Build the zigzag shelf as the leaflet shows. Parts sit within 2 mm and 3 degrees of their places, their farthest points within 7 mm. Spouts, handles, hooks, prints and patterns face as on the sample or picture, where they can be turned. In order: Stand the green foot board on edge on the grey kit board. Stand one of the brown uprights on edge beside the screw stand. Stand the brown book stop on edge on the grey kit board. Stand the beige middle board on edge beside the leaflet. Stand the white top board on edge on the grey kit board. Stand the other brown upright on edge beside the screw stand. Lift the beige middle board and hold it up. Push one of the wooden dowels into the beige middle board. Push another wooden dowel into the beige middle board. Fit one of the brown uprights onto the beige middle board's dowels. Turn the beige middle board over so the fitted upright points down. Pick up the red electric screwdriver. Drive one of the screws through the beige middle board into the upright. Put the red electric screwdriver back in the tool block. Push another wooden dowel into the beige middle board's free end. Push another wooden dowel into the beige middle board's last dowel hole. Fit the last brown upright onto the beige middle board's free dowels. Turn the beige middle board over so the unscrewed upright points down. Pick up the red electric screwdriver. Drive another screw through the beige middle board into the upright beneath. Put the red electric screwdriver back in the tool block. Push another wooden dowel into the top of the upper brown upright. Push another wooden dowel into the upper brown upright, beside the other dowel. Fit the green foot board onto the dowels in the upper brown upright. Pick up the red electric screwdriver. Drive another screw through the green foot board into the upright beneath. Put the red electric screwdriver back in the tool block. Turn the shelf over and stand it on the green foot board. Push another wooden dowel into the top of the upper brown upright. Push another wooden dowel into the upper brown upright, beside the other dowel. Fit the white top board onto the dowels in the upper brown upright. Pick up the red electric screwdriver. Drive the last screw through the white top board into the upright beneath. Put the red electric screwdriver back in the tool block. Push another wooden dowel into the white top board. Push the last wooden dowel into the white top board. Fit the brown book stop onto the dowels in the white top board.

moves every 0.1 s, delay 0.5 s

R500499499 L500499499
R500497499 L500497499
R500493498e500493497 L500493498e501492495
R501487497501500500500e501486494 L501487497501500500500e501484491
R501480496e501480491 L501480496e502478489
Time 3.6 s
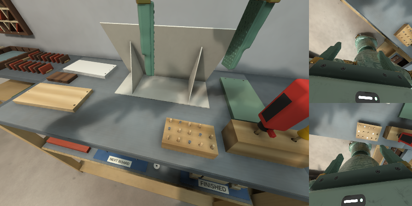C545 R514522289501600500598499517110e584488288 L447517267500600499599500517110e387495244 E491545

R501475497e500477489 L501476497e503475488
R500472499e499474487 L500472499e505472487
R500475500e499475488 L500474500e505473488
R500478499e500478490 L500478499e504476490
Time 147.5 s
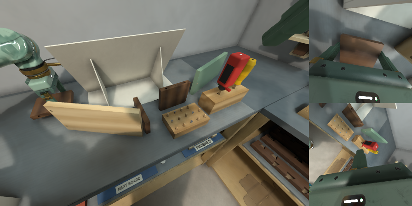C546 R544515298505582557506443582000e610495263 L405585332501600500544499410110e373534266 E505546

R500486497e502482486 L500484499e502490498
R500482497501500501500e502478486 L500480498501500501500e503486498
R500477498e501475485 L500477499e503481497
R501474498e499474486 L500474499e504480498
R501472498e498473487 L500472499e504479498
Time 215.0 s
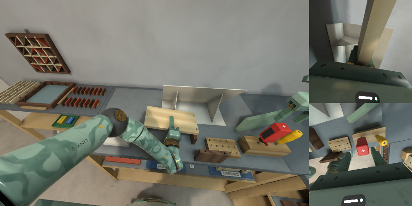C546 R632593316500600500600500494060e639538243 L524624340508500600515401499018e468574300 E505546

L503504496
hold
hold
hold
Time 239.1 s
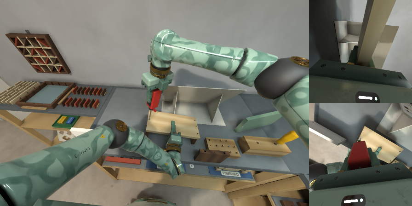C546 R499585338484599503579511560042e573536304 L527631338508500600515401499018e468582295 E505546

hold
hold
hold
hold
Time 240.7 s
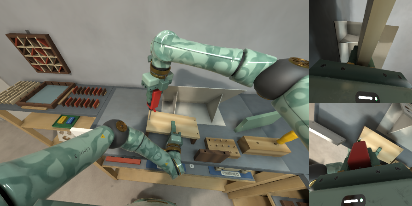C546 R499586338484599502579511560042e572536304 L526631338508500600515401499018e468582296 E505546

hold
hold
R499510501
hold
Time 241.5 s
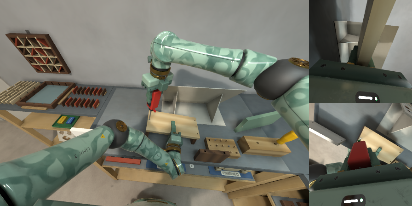C546 R499586338484599503579511560042e573537304 L526631338508500600515401499018e468582295 E505546

R499510501
hold
R499511501
hold
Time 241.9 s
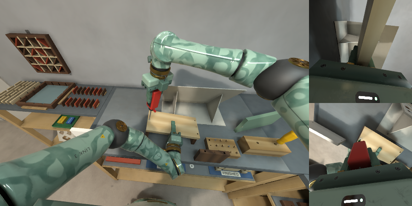C546 R499586338484599503579511560042e572537304 L526631338508500600515401499018e468582295 E505546

hold
hold
hold
hold
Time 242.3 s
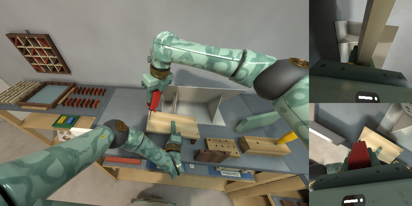C546 R499586338484599503579511560042e572537304 L526631338508500600515401499018e468582296 E505546

hold
hold
hold
R499511501
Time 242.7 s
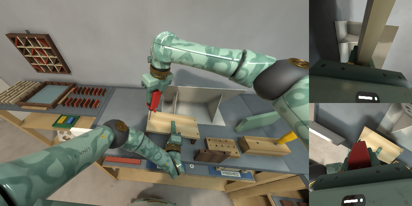C546 R498587338484599503579511560042e572537304 L526631338508500600515401499018e468582296 E505546

hold
hold
hold
hold
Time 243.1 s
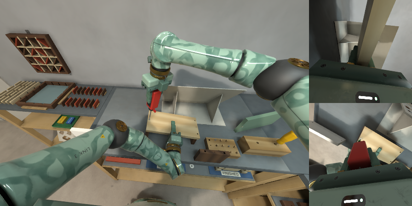C546 R498587338484599503579511560042e572537304 L526631338508500600515401499018e468582295 E505546

hold
hold
hold
R500506500
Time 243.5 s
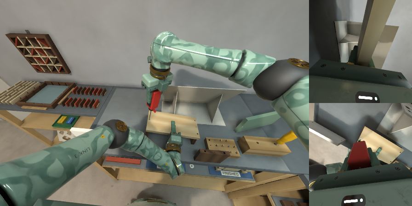C546 R498587338484599503579511560042e572537304 L526631338508500600515401499018e468582295 E505546

R500501500
R502491500
R503480499
R504474498
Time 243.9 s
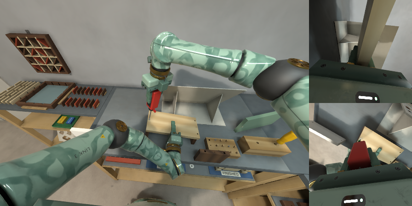C546 R498587338484599503579511560042e572537304 L526631338508500600515401499018e468582296 E505546

R504475498
R502484499
hold
R500498499
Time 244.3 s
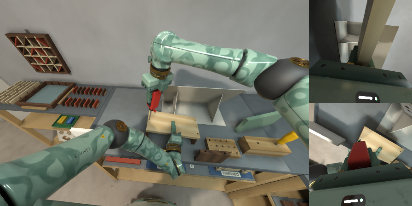C546 R499585337484599503580511558042e573534303 L527631337508500600515401499018e469582295 E505546

hold
hold
R506499498500501500500
R515501496499502500500 L499499499500500501518
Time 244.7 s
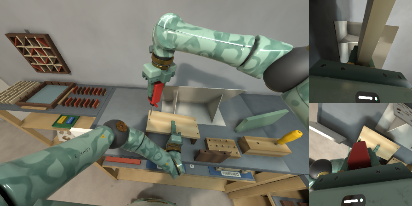C546 R500577337485599503580511558042e574530303 L527631337508500600515401499018e469582295 E505546

R527502494499504500500
R538503492499505499500
R547503490499506498500
R551503489498507498500
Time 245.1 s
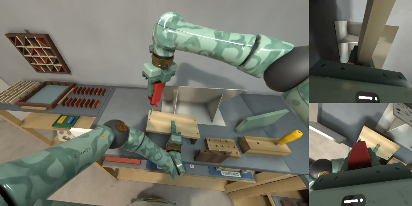C546 R501577337485599503581511558042e575530303 L527631337508500600515401499018e469582295 E505546

R553503488498508498500
R553502489498509498500 L500500499
R554502489498508498500
R554503489499508498500e539507473
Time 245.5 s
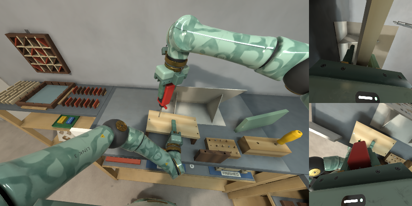C546 R516578335486599503585511552042e588530299 L526631337508500600516401499036e468582295 E505546

R554503489499508498500e537508471
R553503489498508498500e533505470
R553502489498508498500e530503469
R553503488499508498500e528503467
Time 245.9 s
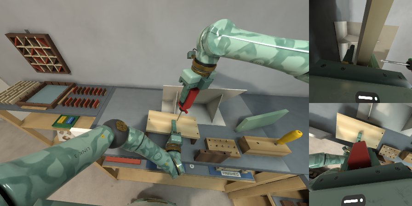C546 R538580331488599502590510541042e606530290 L526631337508500600516401499036e468582295 E505546

R553503489499509498500e525504467
R553502489499509498500e522503467
R553503489499508498500e519504468
R553503489499508498500e517505468
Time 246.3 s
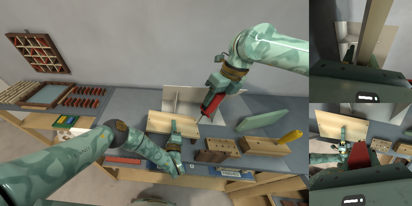C546 R564581326491600502595508529042e621532277 L526630337508500600516401499036e468582295 E505546

R553503490499508498500e515504468
R553502490500508498500
R553502489500508498500
R552503489499508498500
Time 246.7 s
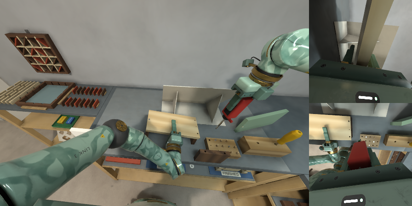C546 R584583322494600502598506518042e631535263 L526631337508500600516401499036e468582295 E505546

R550506490499508498500
R547510491500508498500
R540516492500506498500
R532520493500505499500
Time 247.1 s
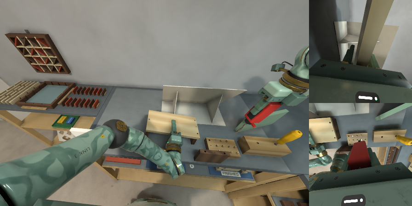C546 R607585318496600501600503506042e637537250 L526631337508500600516401499036e468582295 E505546

R521518496500503499500
R512513498
R504506499
R501501499
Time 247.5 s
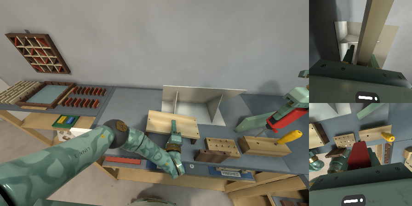C546 R627590315499600501600501496042e639539242 L526631337508500600516401499036e468582295 E505546

hold
hold
R499498500
hold
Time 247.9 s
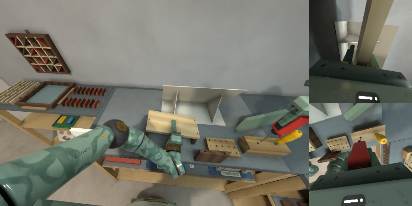C546 R633596314500600501600500493042e639540240 L526631337508500600516401499036e468582295 E505546

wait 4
R499498500
hold
hold
hold
R499502500
R499506501500501499500
R500509501
R500509501
R500507500
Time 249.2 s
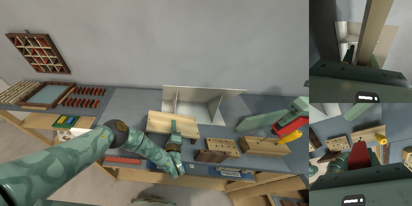C546 R633596314500600501600500493042e639540240 L526631337508500600516401499036e468582295 E505546

R499505500
R499502499
hold
hold
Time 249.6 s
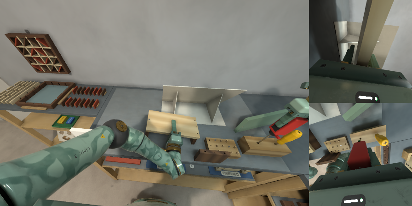C546 R633600314500600501600500492042e639541241 L526631337508500600516401499036e468582295 E505546

hold
R500506500
R500514500
R499521500
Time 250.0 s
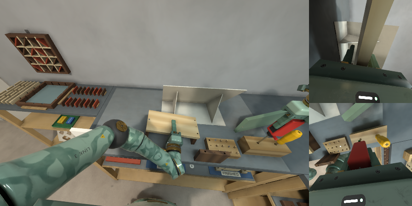C546 R633602314500600501600500492042e639541241 L526631337508500600516401499036e468582295 E505546

R499523499
R499521500500500500500
R500517500
R500511500
R500505499
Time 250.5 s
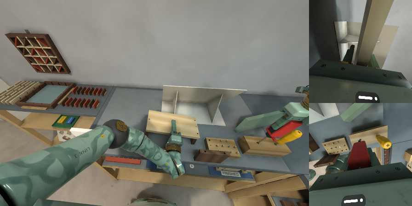C546 R633606315500600500600500492042e639543242 L526631337508500600516401499036e468582295 E505546

R499501499
hold
hold
R500500500
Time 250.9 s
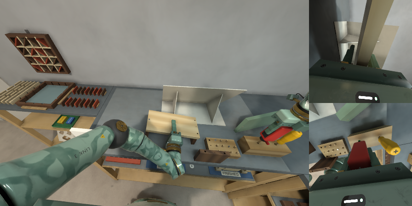C546 R633615314500600500600500492042e639544243 L526631337508500600516401499036e468582295 E505546

R500499500
hold
hold
hold
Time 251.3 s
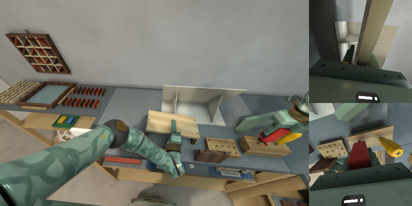C546 R633616314500600500600500492042e639545243 L526631337508500600516401499036e469582295 E505546

hold
R499499499500500500518
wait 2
R500500500
hold
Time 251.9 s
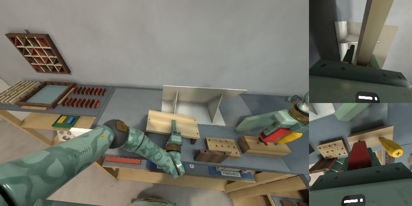C546 R633616315500600500600500492042e639545243 L526631337508500600516401499036e468582295 E505546

hold
hold
hold
R500493499
R500486500
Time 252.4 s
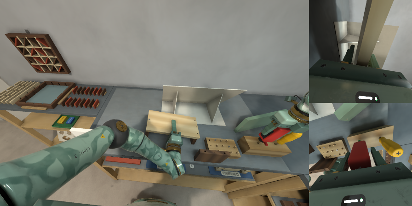C546 R633616314500600500600500492060e639545243 L526631337508500600516401499036e468582295 E505546

R500474500
R499465499
R495458499
R489457500
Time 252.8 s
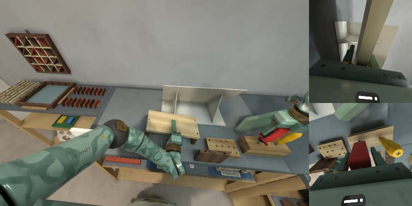C546 R633615314500600500600500492060e639544243 L526631337508500600516401499036e468582295 E505546

R478465499
R465476499500499500479
R454487499499499500500
R447495500499500500466
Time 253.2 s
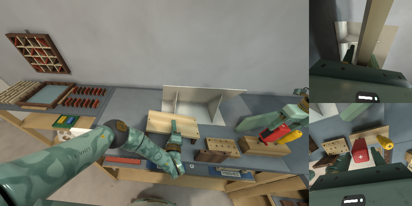C546 R632602314500600500600500492060e639542241 L526631337508500600516401499036e468582295 E505546

R446502500
R449508500
R458519499499499501500
R466530499e494506517
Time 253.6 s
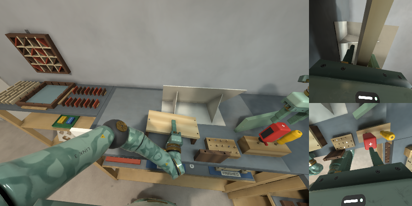C546 R616590314501600500600499493024e639540244 L526631338508500600516401499036e469582295 E505546

R475542500e494510515
R481549500
R485554499
R486554500
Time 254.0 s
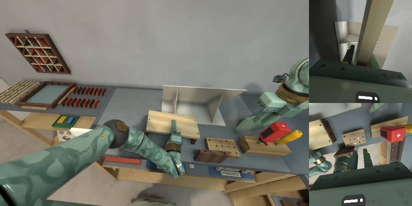C546 R597596314500600500600499493017e636540252 L527631337508500600516401499036e469582295 E505546

R487550500
R488544500
R492532500
R495521500
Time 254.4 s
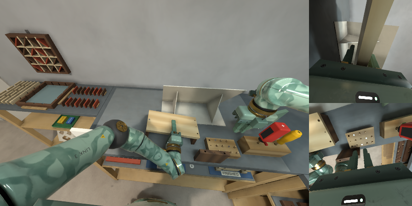C546 R589614314500600499600500494017e634547258 L526631337508500600516401499036e469582295 E505546

R498510500
hold
hold
hold
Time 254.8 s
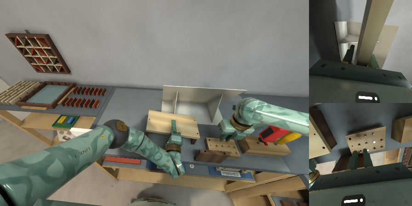C546 R584634314500600499600500494017e630555262 L526631337508500600516401499036e469582295 E505546

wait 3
R499507499500501499500
R499515499
R499520499
R500520499
R500517499
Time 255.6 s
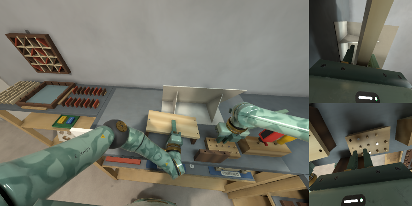C546 R583635314499600500600501494017e630556263 L526631338508500600516401499036e469582295 E505546

R500511500
R500505500
R500501500
hold
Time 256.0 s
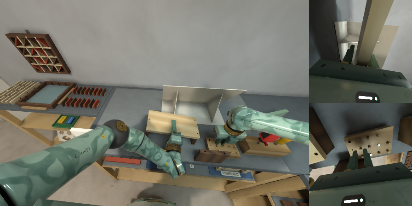C546 R583642313500600499600500493017e628559264 L526631337508500600516401499036e469582295 E505546

R500500499500500500483
hold
hold
hold
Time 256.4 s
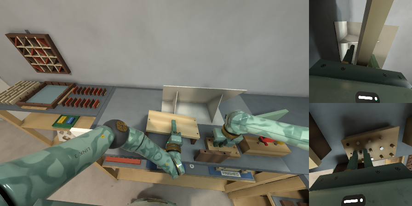C546 R583646313500600500600500493017e628561264 L526631337508500600516401499036e469582295 E505546

hold
hold
hold
hold
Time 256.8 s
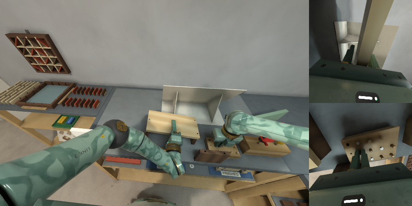C546 R583646313500600500600500493006e628561264 L526631338508500600516401499036e469582295 E505546

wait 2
R500496500
R500492500
R500483500
R499476500501498500500
R496470503500495501500
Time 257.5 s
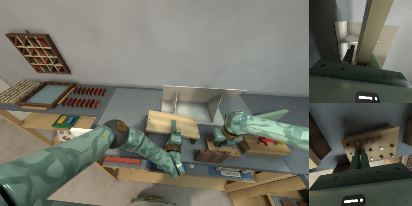C546 R583646313500600500600500493006e628561264 L526631337508500600516401499036e469582295 E505546

R494468506500491501500
R491473511500485501500
R487479515500480502500
R484488518501475502500
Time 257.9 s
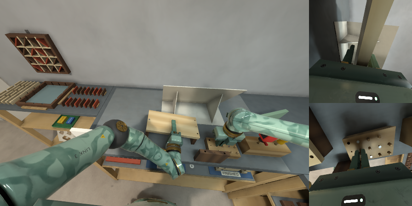C546 R583640313500600500600500494006e629558263 L526631337508500600516401499036e469582295 E505546

R483495520502472502500e489500518
R483498520502471503500
R483498520502471503500
R483498520503471503500
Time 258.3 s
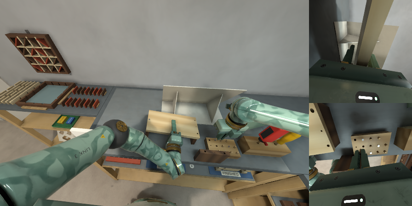C546 R579629318498600500599502514006e628555266 L526631338508500600516401499036e469582295 E505546

R483498521503470503500
R483498520503470502500
R483498520504471502500
R482498520504471503500
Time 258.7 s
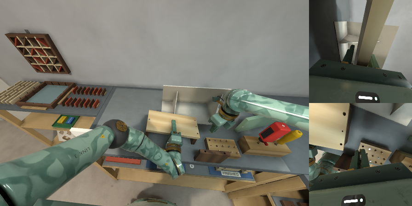C546 R571627327493600501581505558006e623555273 L526631337508500600516401499036e468582295 E505546

R483497520504471503500
R484497519505473502500
R486497517505477502500
R489497513504483501500
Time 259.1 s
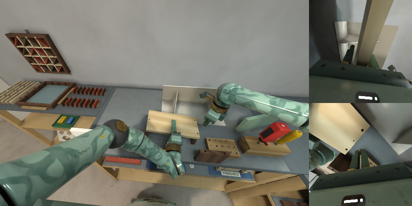C546 R564626336489599501549504587006e617558279 L526631337508500600516401499036e469582295 E505546

R492498509502488501500
hold
hold
R500499499
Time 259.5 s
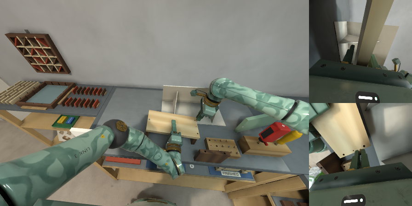C546 R558625343485599502517501598006e610560285 L526631337508500600516401499036e469582295 E505546

hold
hold
hold
hold
